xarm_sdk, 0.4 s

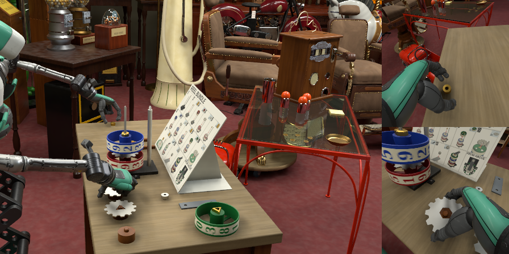R 466 -300 20, -10 49 -87, 96 27 4, 83, tips 16 -3 126, 24 99 126, 6 91 126, -10 43 56, -22 42 51. L 534 357 30, 21 -42 -88, -90 -44 -1, 52, tips 15 -13 125, 24 -80 125, 6 -80 125, -10 -40 66, -21 -39 59. Base. Camera 308 -1595 736, 28 89 -35, 96 -28 5
right.set_servo_cartesian([465.7, -299.5, 20.3, 177.4, -29.9, 106.9])
right.set_gripper_position(732)
right.move_thumb(16.4, -2.7, 125.6)
right.move_index(23.9, 98.7, 125.5)
right.move_middle(6.5, 91.2, 125.8)
right.move_ring(-9.8, 42.5, 56.1)
right.move_little(-21.8, 41.5, 50.9)
left.set_servo_cartesian([533.6, 357.3, 29.7, -179.4, -27.9, -64.1])
left.set_gripper_position(461)
left.move_thumb(15.0, -12.8, 124.5)
left.move_index(23.8, -79.9, 125.2)
left.move_middle(6.1, -79.9, 124.9)
left.move_ring(-9.9, -40.3, 66.0)
left.move_little(-21.2, -39.0, 59.2)
base.move(0.0, 0.0, 0.0)

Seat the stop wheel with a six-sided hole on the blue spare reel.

right.set_servo_cartesian([465.5, -299.8, 17.4, 177.4, -30.1, 106.9])
right.set_gripper_position(599)
right.move_thumb(15.4, 16.3, 127.6)
right.move_index(22.8, 81.8, 127.5)
right.move_middle(6.3, 88.6, 125.7)
right.move_ring(-9.8, 42.7, 55.8)
right.move_little(-21.5, 41.5, 50.9)
left.set_servo_cartesian([534.6, 355.3, 29.3, -179.5, -27.9, -64.1])
left.set_gripper_position(474)
left.move_thumb(15.0, -9.9, 125.0)
left.move_index(22.8, -84.9, 126.2)
left.move_middle(5.6, -74.9, 123.4)
left.move_ring(-9.9, -40.4, 66.1)
left.move_little(-21.0, -39.0, 59.3)
